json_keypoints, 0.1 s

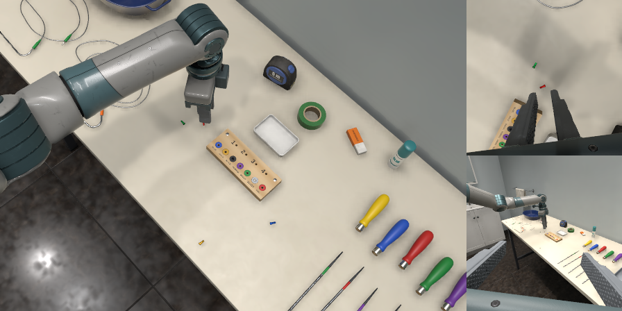R 596 -18 402, -18 95 -27, 97 13 -21, 128. L 433 827 55, 5 0 -100, 14 99 1, 24. Camera 440 331 934, 5 41 -91, 100 2 7
{"right": {"points": [617.8, -131.5, 434.1, 524.2, -27.3, 417.5, 667.6, -8.8, 385.8]}, "left": {"points": [427.4, 826.3, 174.5, 436.4, 848.1, 54.9, 430.1, 804.9, 54.5]}}

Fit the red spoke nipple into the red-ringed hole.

{"right": {"points": [617.8, -131.8, 433.9, 524.2, -27.6, 417.4, 667.6, -9.0, 385.8]}, "left": {"points": [426.6, 833.7, 167.9, 443.5, 848.4, 48.0, 415.6, 814.9, 47.8]}}
